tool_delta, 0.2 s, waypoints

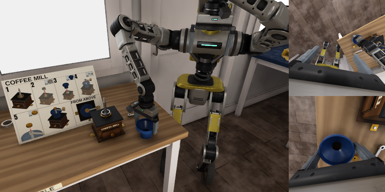R 8 581 706, 0 100 0, -74 0 67, 105. L 227 195 656, 0 100 0, -97 0 24, 110. Base. Camera 637, 0 50 86, 100 0 0

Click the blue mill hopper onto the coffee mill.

R500500500500500500460 L500500500 B500500500
